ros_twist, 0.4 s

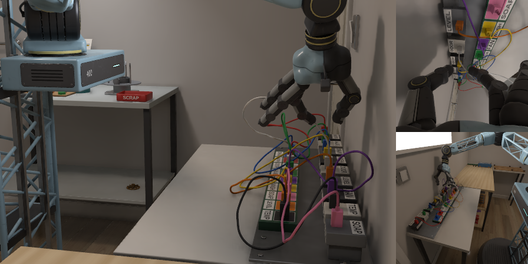R 747 -164 185, 9 44 -89, -100 4 -8, 33, tips 0 -31 176, 30 124 157, 0 25 178, -30 125 157. Base. Camera 672 -1274 394, -17 96 -22, 98 18 0

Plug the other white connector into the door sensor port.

twist: {linear: {x: -0.192, y: 0.005, z: 0.071}, angular: {x: 0.00, y: 0.00, z: 0.00}}
gripper: {position: 0.029}
thumb: {thumb_x: 0.000, thumb_y: 0.006, thumb_z: 0.000}
index: {index_x: 0.000, index_y: 0.000, index_z: 0.000}
middle: {middle_x: 0.000, middle_y: 0.000, middle_z: 0.000}
ring: {ring_x: 0.000, ring_y: 0.000, ring_z: 0.000}
cmd_vel: {linear: {x: 0.000, y: 0.000}, angular: {z: 0.000}}
